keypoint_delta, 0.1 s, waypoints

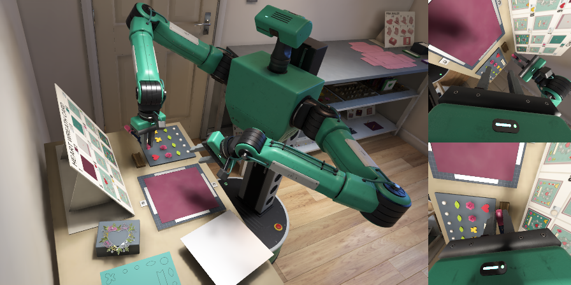R -141 710 847, -3 100 -3, -73 -4 -69, 15. L 38 637 737, -63 64 43, -66 -74 12, 38. Base. Camera 1666, 9 62 78, 99 -14 0

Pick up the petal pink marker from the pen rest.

R503485520477499490509499504 L502512491487468507484471533
